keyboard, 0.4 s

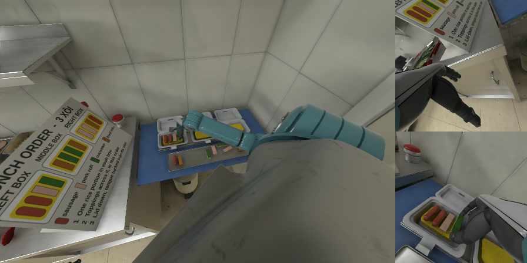R -102 554 457, -26 96 -7, -23 1 97, 30, tips 15 18 124, 15 82 125, 6 45 64. L -342 586 -87, 0 100 0, 74 0 -67, 96, tips 15 12 123, 21 -106 124, 4 -106 125. Base. Head -48 49. Camera 627, 0 76 65, 100 0 0

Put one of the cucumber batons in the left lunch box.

R> f17 w1 x1 thumb 0 -7 1 index 0 8 0
